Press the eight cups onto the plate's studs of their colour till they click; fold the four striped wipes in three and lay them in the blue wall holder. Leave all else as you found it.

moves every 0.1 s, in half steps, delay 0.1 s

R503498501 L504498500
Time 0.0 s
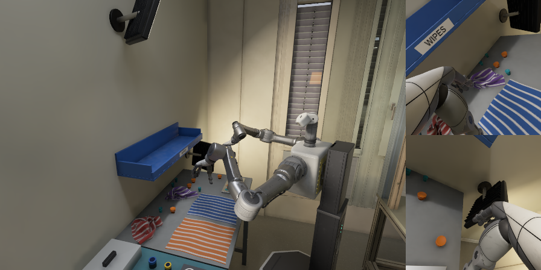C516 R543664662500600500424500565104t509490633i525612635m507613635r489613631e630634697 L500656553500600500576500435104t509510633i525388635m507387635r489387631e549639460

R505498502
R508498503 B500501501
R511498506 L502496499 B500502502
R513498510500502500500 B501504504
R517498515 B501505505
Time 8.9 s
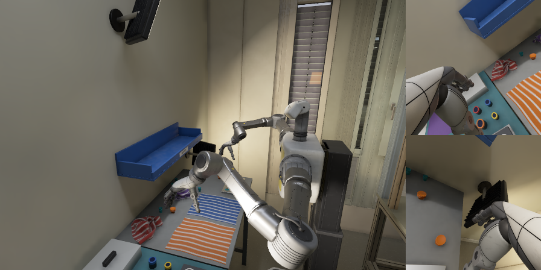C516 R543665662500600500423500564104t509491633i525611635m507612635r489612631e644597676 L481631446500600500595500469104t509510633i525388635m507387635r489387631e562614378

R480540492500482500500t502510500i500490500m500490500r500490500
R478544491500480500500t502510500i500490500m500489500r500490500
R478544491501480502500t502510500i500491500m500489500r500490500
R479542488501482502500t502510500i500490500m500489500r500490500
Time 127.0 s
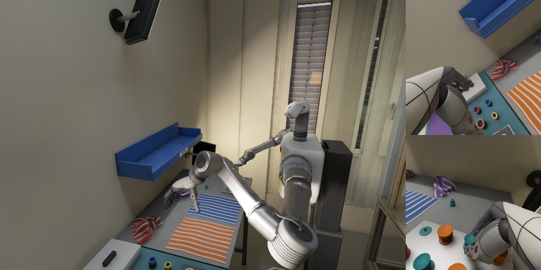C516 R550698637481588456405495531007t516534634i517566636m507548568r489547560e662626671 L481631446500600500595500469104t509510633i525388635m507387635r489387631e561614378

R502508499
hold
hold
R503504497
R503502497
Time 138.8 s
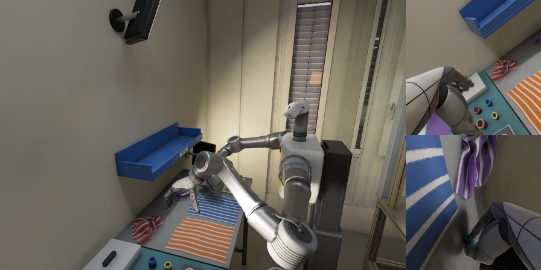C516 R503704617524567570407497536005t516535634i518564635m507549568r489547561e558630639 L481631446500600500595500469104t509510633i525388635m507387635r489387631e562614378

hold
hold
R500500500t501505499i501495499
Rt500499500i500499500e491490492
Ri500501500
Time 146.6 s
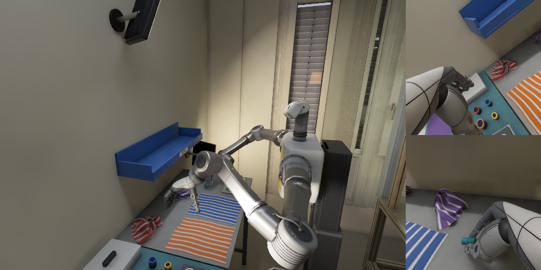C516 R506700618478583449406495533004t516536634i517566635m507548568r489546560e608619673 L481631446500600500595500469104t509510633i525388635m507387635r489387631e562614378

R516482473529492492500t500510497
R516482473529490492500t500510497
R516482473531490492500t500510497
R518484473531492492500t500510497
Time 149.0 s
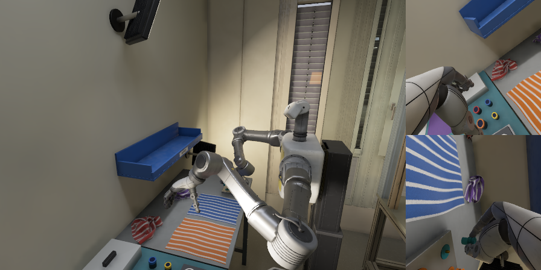C516 R536690604489573567401494490004t516536634i517566635m507548568r489546560e567616652 L481631446500600500595500469104t509510633i525388635m507387635r489387631e562614378

R520520510510498499500t499510497e473492475
R514518510t499510497e485494486
R510512509t499510497e492494490
R508508506t499510497e492494490
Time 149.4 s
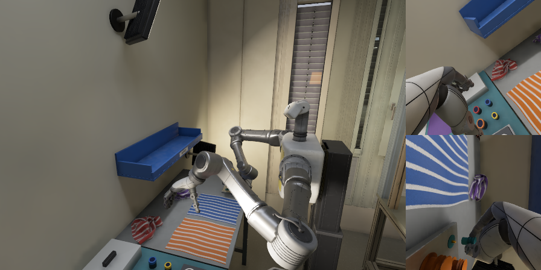C516 R540693606488567573401496488005t516536634i517566635m507548568r489546560e561615646 L481631446500600500595500469104t509510633i525388635m507387635r489387631e562614378

Rt500511497e494494494
Rt500511497
Rt500511497
Rt500512497
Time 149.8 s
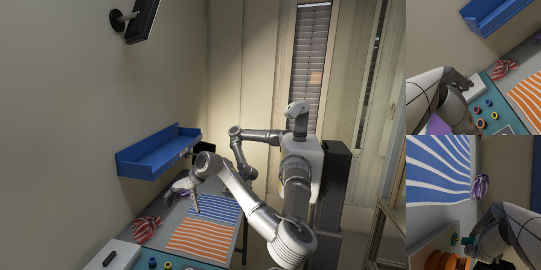C516 R540694606488567573401496488007t516535634i517567635m507548568r489546560e559614645 L481631445500600500595500469104t509510633i525388635m507387635r489387631e562614378

Rt500512497
Rt500512496
Rt500512496
Rt500512496
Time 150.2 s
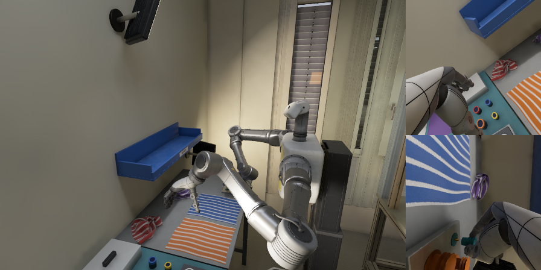C516 R540694606489567573401496488007t516534635i517567635m507548568r489546560e559614645 L481631446500600500595500469104t509510633i525388635m507387635r489387631e562614378

Rt500512497
R501500504t500512497
Rt500512497
Rt501513496
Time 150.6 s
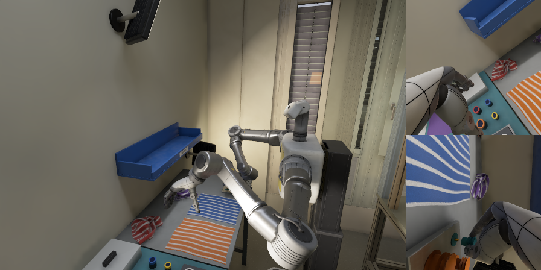C516 R540694606489567573401496488007t516534634i517567635m507548568r489546560e560613645 L481631446500600500595500469104t509510633i525388635m507387635r489387631e562614378

Rt501513496
Rt501513497
Rt501517495i502485495
R504502499t501518494i502484494e491494492
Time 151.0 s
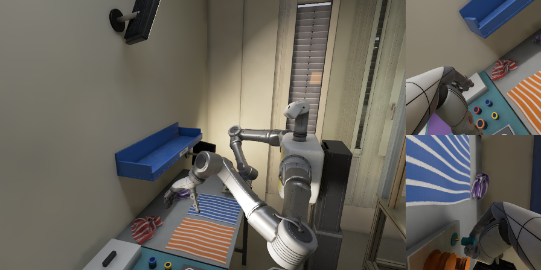C516 R540694607489567573401496488007t516534634i517567636m507548568r489546560e560613645 L481631446500600500595500469104t509510633i525388635m507387635r489387631e562614378

R504506499t501518494e485490486
R502506499t501518494e487492485
R503504501t501518494e490492489
Rt501517494i503483494e496496493
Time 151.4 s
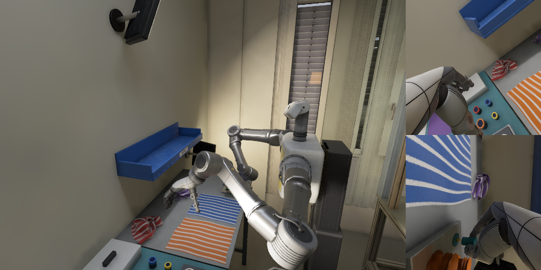C516 R540695606488567573401496488007t516535634i517567635m507548568r489546560e558612643 L481631445500600500595500469104t509510633i525388635m507387635r489387631e562614378

Rt501517494
Rt501517494
Rt501518495
R502502499t501518495
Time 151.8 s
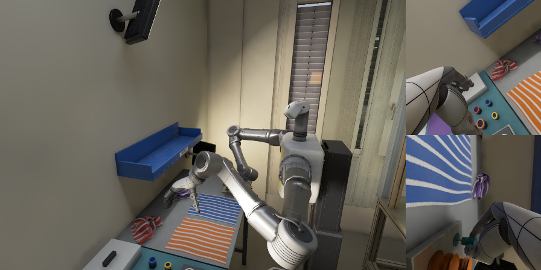C516 R540695606488567573401496488007t516535634i517567635m507548568r489546560e557612643 L481631446500600500595500469104t509510633i525388635m507387635r489387631e562614378

R502504499t501518495
R503504501t501518494
R503504501t501518494
R503506501t501518494
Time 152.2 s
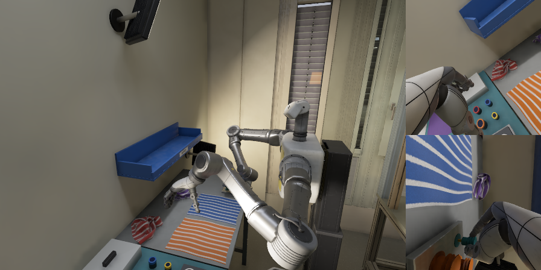C516 R540696606489567573401496488007t516535634i517567635m507548568r489546560e557612642 L481631446500600500595500469104t509510633i525388635m507387635r489387631e562614378

R503508501t501517494
R503508501t501517494
R503508501t501517494
R503506501t502518495
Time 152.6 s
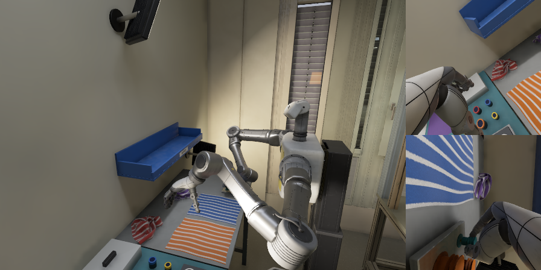C516 R540698606489567573401496488007t516535634i517567635m507548568r489546560e557614642 L481631446500600500595500469104t509510633i525388635m507387635r489387631e562614378

R503506501t502518495
R503506501t502518495
R503506501t502518494
Rt502518494
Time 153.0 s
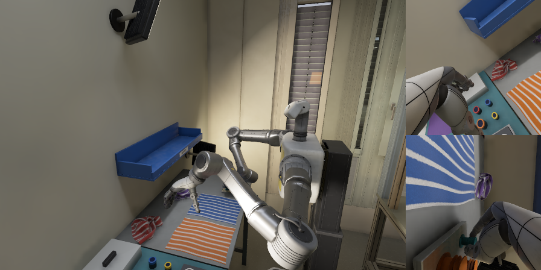C516 R540699606488567573401496488007t516535634i517567635m507548568r489546560e557614642 L481631445500600500595500469104t509510633i525388635m507387635r489387631e562614378

Rt502518494
Rt502517495
Rt502517495
Rt502517495
Rt502518495
Rt502518495
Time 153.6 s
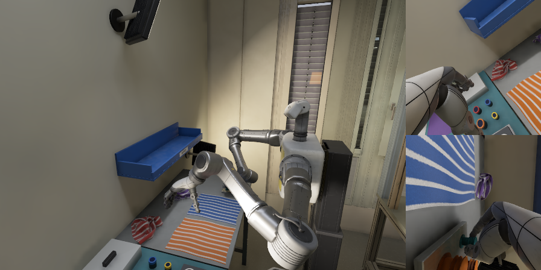C516 R540699606488567573401496488007t516534634i517567635m507548568r489546560e557615642 L481631445500600500595500469104t509510633i525388635m507387635r489387631e561614378

R503506503t502518494
Rt502518494
R503508503t502518494
Rt502518495
Rt502518495i502484495
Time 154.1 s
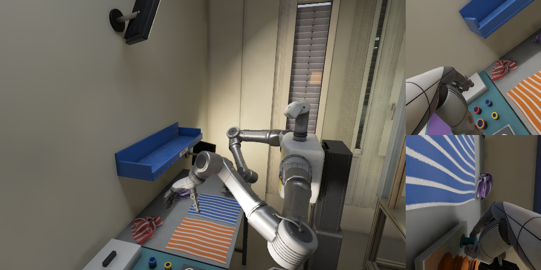C516 R540699606488567573401496488007t516535634i517567635m507548568r489546560e557615642 L481631446500600500595500469104t509510633i525388635m507387635r489387631e561614378

R503506501t502518495
Rt502518494
R503508501t502518494
Rt502518494
Rt502518494
R501506502t502517494
Rt502517494
Rt502517494
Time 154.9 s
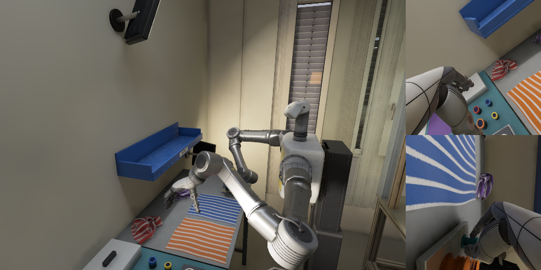C516 R540700606488567573401496488006t516535634i517567635m507548568r489546560e557615642 L481631445500600500595500469104t509510633i525388635m507387635r489387631e561614378

R503506501t502518495
Rt502518495
Rt502518495
Rt502518494
Rt502518494
R503500501t502518494
R503496501t502518494
R501494502t502517494
R501494502t502517494
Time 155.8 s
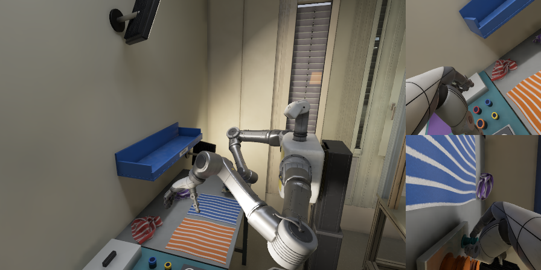C516 R540700606488567573401496488006t516535634i517567635m507548568r489546560e557615642 L481631446500600500595500469104t509510633i525388635m507387635r489387631e561614378

R503494501t502517494
R503494501t502518495
Rt502518494
Rt502518494
Rt502518494
Rt502517494i503483494
R503498501t501517494
Rt502517494
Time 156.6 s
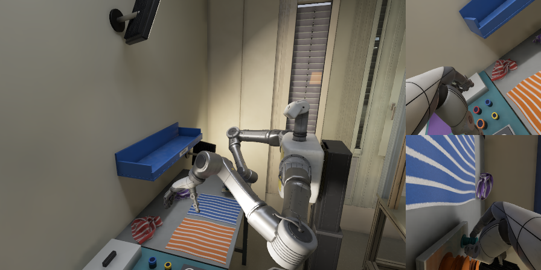C516 R540699606488567573401496488006t516535634i517567635m507548568r489546560e557615642 L481631446500600500595500469104t509510633i525388635m507387635r489387631e562614378

Rt501517494
Rt501517494
Rt501511497i502490497
Rt500502500i500498500e493492492
Rt500499500i500501500
R504496499
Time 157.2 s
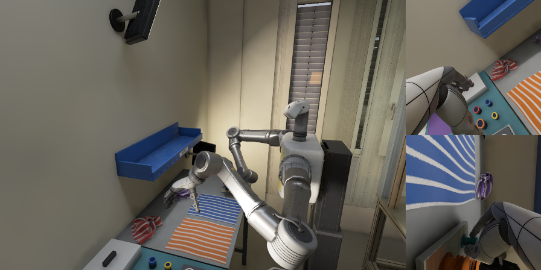C516 R540700606488567573401496488007t516534634i517568636m507548568r489546560e556614641 L481631446500600500595500469104t509510633i525388635m507387635r489387631e562614378

Rt500499500i500500499
Ri500500499
Rt500496500i500503500
Rt499493500i500508500m500499505r500498504
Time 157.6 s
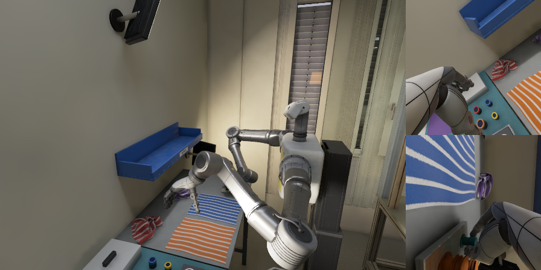C516 R540699606489567573401496488010t516533634i517570635m507548568r489546560e556614641 L481631446500600500595500469104t509510633i525388635m507387635r489387631e561614378

Rt498490500i499511500m500499506r500499506
Rt498488500i499511500m499500506r500499506
Rt498487500i500506500m499500507r500499506
R505500503t498487499i500502500m499500506r500499505
